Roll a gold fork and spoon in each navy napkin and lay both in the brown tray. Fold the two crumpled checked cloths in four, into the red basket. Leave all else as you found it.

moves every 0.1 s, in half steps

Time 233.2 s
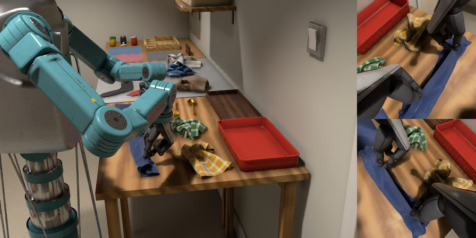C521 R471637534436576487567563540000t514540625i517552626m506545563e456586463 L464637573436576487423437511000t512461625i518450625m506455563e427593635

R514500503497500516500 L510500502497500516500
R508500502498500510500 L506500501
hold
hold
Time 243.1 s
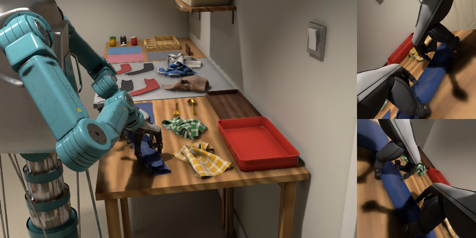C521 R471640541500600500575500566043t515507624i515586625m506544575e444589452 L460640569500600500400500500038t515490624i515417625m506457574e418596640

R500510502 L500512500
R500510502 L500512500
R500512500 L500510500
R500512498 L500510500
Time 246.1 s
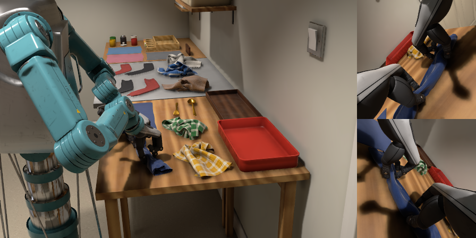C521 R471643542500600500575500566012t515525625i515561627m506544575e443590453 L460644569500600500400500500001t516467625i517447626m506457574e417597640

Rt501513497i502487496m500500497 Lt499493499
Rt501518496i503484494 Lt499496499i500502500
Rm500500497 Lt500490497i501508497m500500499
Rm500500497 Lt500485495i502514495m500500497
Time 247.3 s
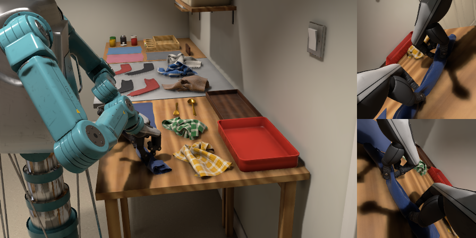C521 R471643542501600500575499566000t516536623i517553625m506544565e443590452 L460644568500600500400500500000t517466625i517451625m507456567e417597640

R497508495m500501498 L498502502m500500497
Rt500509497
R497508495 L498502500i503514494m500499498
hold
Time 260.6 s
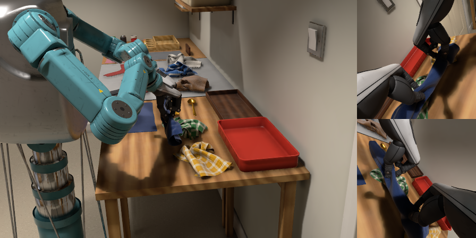C521 R488619565500600500588500548000t515536624i517551625m506545563e456587482 L483618594500600500402500522000t516464625i517449625m507455562e429581666

B501503501
B501504501
B501505500
B501505499
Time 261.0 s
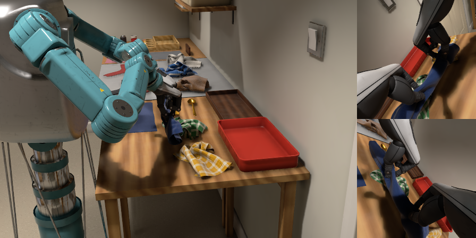C521 R488619567500600500588500548000t515536624i517551625m506545563e457587484 L483618596500600500402500522000t516464625i517449625m507455562e429581668

B501506500
B501507500
B501508500
B501508500
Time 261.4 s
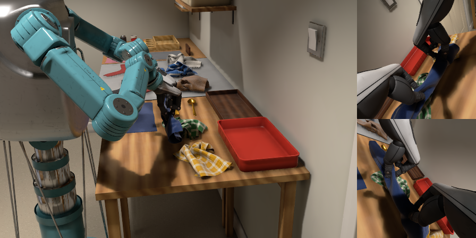C521 R487619570500600500588500548000t515536624i517551625m506545563e456587487 L483618599500600500402500522000t516464625i517449625m507455562e429581671

B502508500
B502509500
B502510500
B502510500
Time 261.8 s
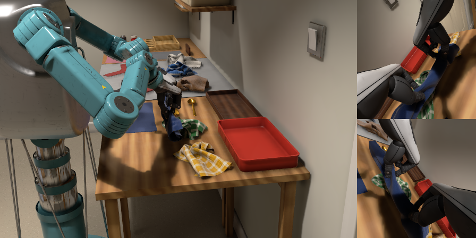C521 R488619574500600500588500548000t515536624i517551625m506545563e456587491 L483619603500600500402500522000t516464625i517449625m507455562e429581675

B502510500
B501510500
B501510500
B502510500
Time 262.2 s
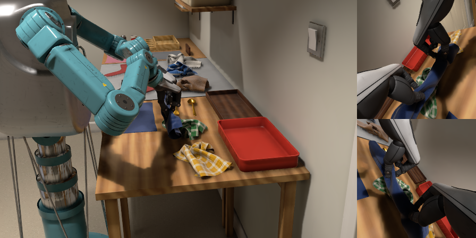C521 R487619578500600500588500548000t515536624i517551625m506545563e456587495 L483618608500600500402500522000t516464625i517449625m507455562e429581680

B502510501
B502510501
B502510500
B502509500
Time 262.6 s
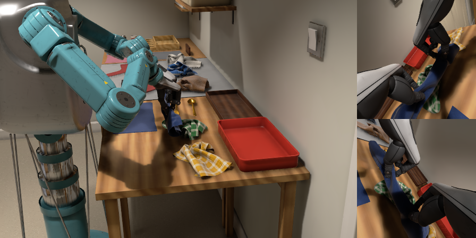C521 R487619583500600500588500548000t515536624i517551625m506545563e456587500 L483618613500600500402500522000t516464625i517449625m507455562e429581685

B501508500
B501508500
B502508500
B502507500
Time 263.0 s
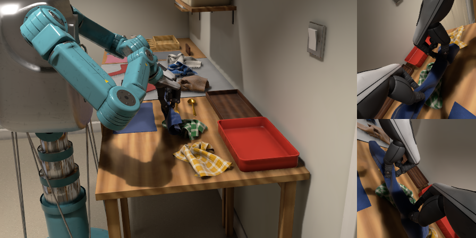C521 R487618587500600500588500548000t515536624i517551625m506545563e456587504 L483618616500600500402500522000t516464625i517449625m507455562e429581688

B501506500
B501505500
B501504500
B500504500
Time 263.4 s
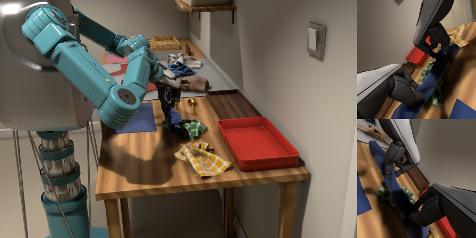C521 R487618589500600500588500548000t515536624i517551625m506545563e456587506 L483618619500600500402500522000t516464625i517449625m507455562e429581691

hold
B500502500
hold
hold
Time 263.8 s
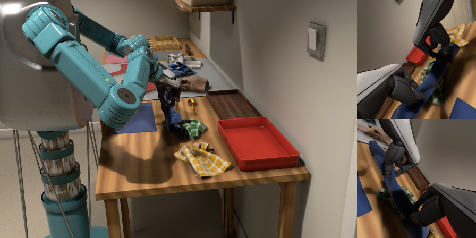C521 R487619590500600500588500548000t515536624i517551625m506545563e456587507 L483618620500600500402500522000t516464625i517449625m507455562e428581692

B501501500
B501502500
B500503500
B500504500
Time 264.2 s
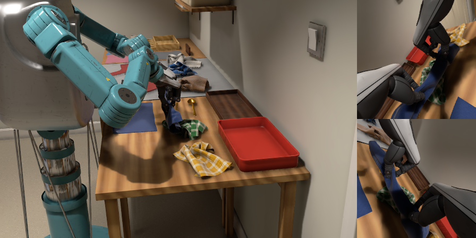C521 R487619591500600500588500548000t515536624i517551625m506545563e456587508 L483619621500600500402500522000t516464625i517449625m507455562e429581692

B501505500
B501505500
B501506500
B502507500
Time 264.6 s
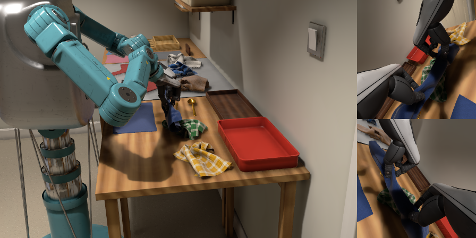C521 R487619594500600500588500548000t515536624i517551625m506545563e456587510 L483619623500600500402500522000t516464625i517449625m507455562e428581695

B502508500
B501508500
B501508500
B502509500
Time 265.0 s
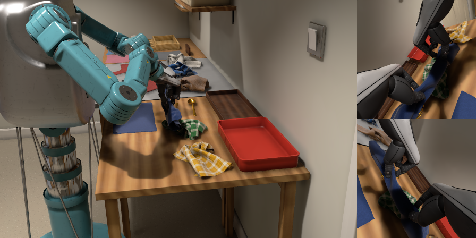C521 R487619597500600500588500548000t515536624i517551625m506545563e456587514 L482618627500600500402500522000t516464625i517449625m507455562e428581698

B502510500
B502510500
B502510500
B502510500
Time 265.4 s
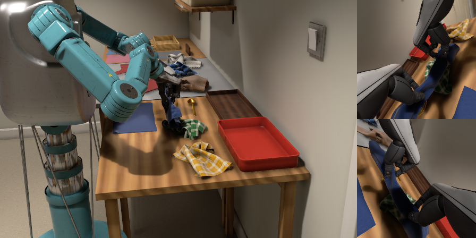C521 R487619602500600500588500548000t515536624i517551625m506545563e456587519 L482618631500600500402500522000t516464625i517449625m507455562e428581703

B502510500
B502510500
B501510500
B501510500
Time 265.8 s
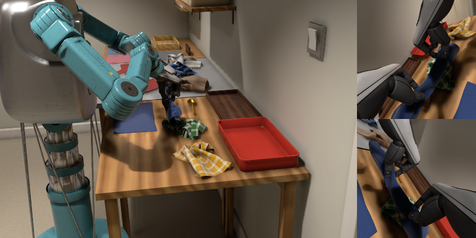C521 R487619606500600500588500548000t515536624i517551625m506545563e456587523 L482619636500600500402500522000t516464625i517449625m507455562e428581708

B502510500
B502509500
B502509500
B502509501
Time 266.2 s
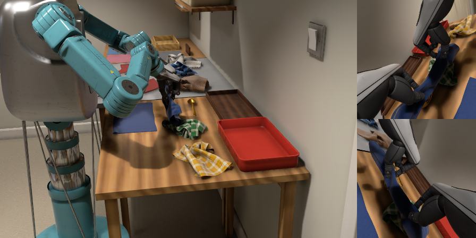C521 R487619611500600500588500548000t515536624i517551625m506545563e456587528 L482619640500600500402500522000t516464625i517449625m507455562e428581712

B501508501
B501507500
B501506499
B501505500
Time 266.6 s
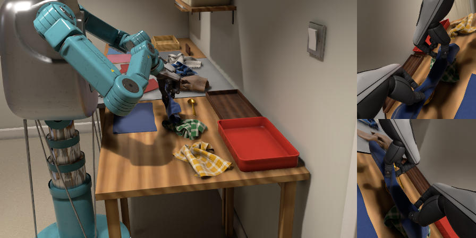C521 R486619614500600500588500548000t515536624i517551625m506545563e456587531 L482618644500600500402500522000t516464625i517449625m507455562e428581715

B501505500
B501504500
B501503500
hold
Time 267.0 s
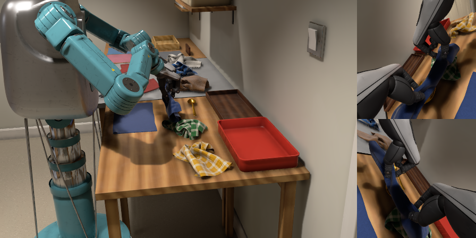C521 R487619616500600500588500548000t515536624i517551625m506545563e456587533 L482618646500600500402500522000t516464625i517449625m507455562e428581717

B500501500
hold
hold
hold
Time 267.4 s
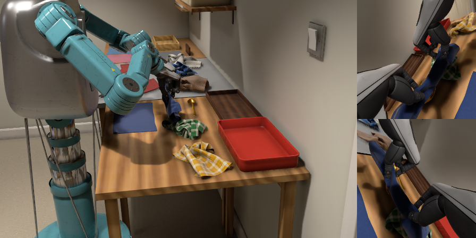C521 R486619616500600500588500548000t515536624i517551625m506545563e456587533 L482618646500600500402500522000t516464625i517449625m507455562e428581717

R517496508500500498500 L517500508500500498500
R533494517501500496500 L533498517501500496500
R541492521501500496500 L541498521501500496500
R539492520501500496500 L541498521501500496500
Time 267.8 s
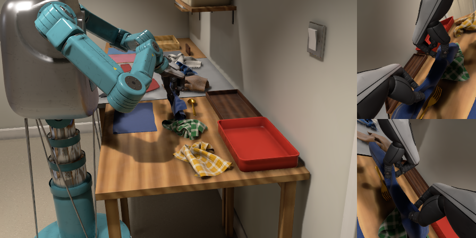C521 R492618619502600500588498548000t515536624i517551625m506545563e458586536 L488618649502600501402502522000t516464625i517449625m507455562e429580718

R539492518501500496500t501509498i501491497 L539498518501500496500
R539490518501500494500t501507498i501493497 L539498518501500494500
R539492520501500494500 L539498520
R539492520t501508498i501492497 L539498520501500496500
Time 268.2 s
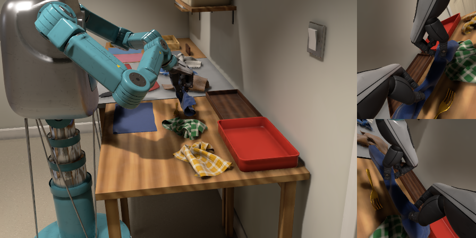C521 R501616623505600501587495548000t515536624i518551625m506545563e461585541 L497618653505600501402504521000t516464625i517449625m507455562e430578718

R541494517501500496500 L541500519501500496500
R541496517 L541502517501500496500
R542500515501500496500t501509497i501490496 L542502515501500496500
R542502515503500496500t501511496i501488495 L540502514501500496500e511488496
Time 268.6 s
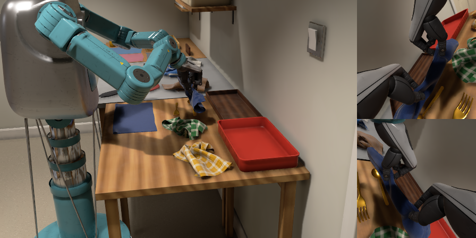C521 R510615627508600501587493548000t515536624i517551625m506545563e463583546 L506618656507600502403507521000t516464625i517449625m507455562e431577717

R542500515503500496500t501513496i502486495 L540502514
R540500514501500496500t502515495i503484494 L542502515501502496500
R540502514501500496500t502517494i503483493 L542502515
R542502513501500496500t502520493i503481492e514486519 L541502517501500496500
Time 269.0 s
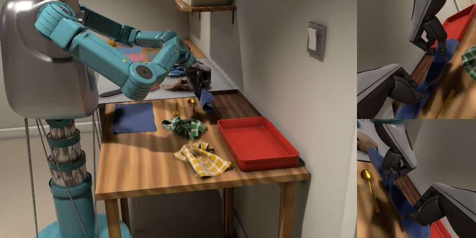C521 R519616630510599502587490548000t515535624i517550625m506545563e465582551 L515619660509600502403509522000t516464625i517449625m507455562e434575715

R542500513501500496500t502521493 L542502515
R542500513 L542502515501500496500
R542500515501500496500t502522493i503481491 L539502516
R542500515 L539502516501500496500
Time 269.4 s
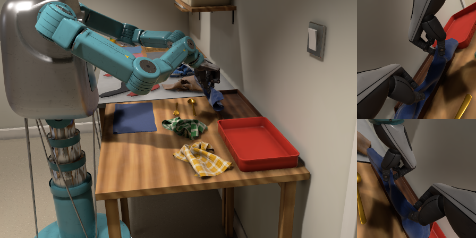C521 R528616634512599502587489548000t515535625i517550625m506545563e468579556 L524619663512599503403511522000t516464625i517449625m507455562e437573712

R542502515501500496500 L542502515
R540502513 L540502513
R525500507 L523502509500500498500
R507498504500500498500 L507500504
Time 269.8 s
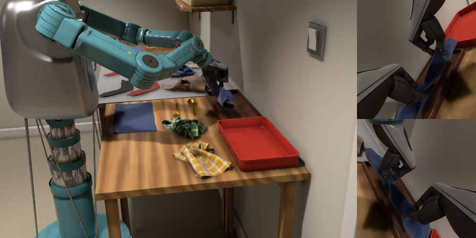C521 R536616636513599503587487548000t515537625i517551626m506545563e470577561 L531620665513599503403512522000t516464625i517449625m507455562e440572709

Rt502518494i503481492
Rt501512496i502487495
Rt501510497i501489496
hold
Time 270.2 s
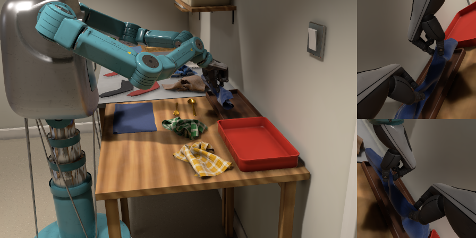C521 R536616636514599503587486548000t514536625i517551626m506545563e469577561 L532620665513599503403512522000t516464625i517449625m507455562e440572709

hold
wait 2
R500498498 L500498500
Re507506495 Le504502509
Re511514494 Le505510513
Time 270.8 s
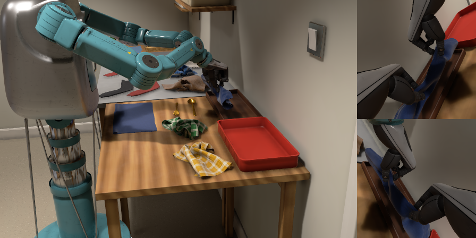C521 R536616636514599503587486548000t514536625i517551626m506545563e470577561 L531620665514599503403513522000t516464625i517449625m507455562e441572709

Re513522495 Le507520514
Rt501512496i502488495e515524495 L500496500e507522514
Rt501511497i502488496e515526495 Le509526514
R500496500e517528495 Le509526514
